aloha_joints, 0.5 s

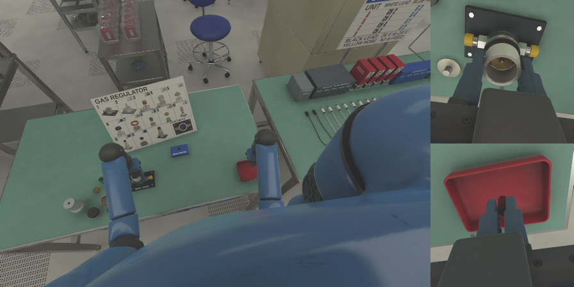R joints 24 -11 111 0 -100 -14, 342 -329 71, 0 0 -100, -17 -99 0, 11. L joints -3 8 93 0 -101 -7, 487 193 85, 0 0 -100, -17 -99 0, 43. Torso joints 794. Base. Camera 91 -25 882, 45 -19 -87, -39 -92 0
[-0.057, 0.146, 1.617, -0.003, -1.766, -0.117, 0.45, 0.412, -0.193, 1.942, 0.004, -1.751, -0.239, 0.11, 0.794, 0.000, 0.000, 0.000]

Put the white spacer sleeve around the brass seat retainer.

[-0.056, 0.143, 1.566, -0.003, -1.709, -0.118, 0.35, 0.411, -0.193, 1.941, 0.004, -1.751, -0.238, 0.00, 0.794, 0.000, 0.000, 0.000]
